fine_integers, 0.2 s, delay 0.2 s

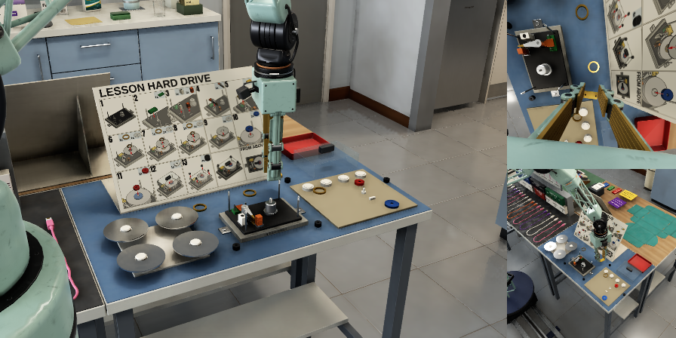R 869 239 63, 1 1 -100, 63 78 1, 35. Base. Camera -110 -517 665, 69 57 -44, 64 -77 0
86860,23901,6302,10382,29538,157,3456,0,0,0

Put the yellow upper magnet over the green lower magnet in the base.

81871,22728,11766,1445,31423,15,2187,9,-4,-1
